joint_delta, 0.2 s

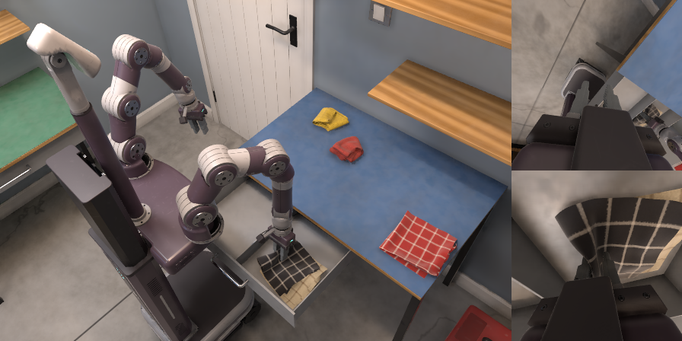R joints 22 34 61 88 -57 12 35, 261 -314 659, -21 -10 -97, 0 -99 11, 23. L joints 9 16 8 130 20 23 -2, 366 205 894, 8 -12 -99, 42 -90 14, 30. Torso joints 640. Base. Camera -265 -894 2066, 41 51 -76, 71 -70 -9

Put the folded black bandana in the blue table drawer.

R490497501504506499504524 B500500500
